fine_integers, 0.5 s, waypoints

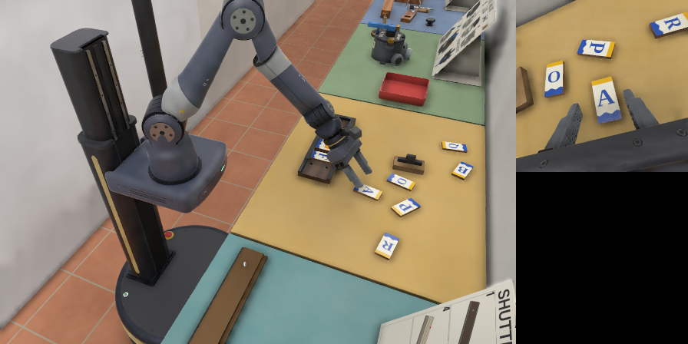R 605 132 48, 68 -14 -72, -19 -98 1, 60. Base. Camera 635 -730 795, -28 69 -67, 93 37 -1
60479,13225,4804,28233,-2636,11463,6013,0,0,0

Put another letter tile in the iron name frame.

61769,12517,4156,28200,-2668,11502,6013,-4,3,-1
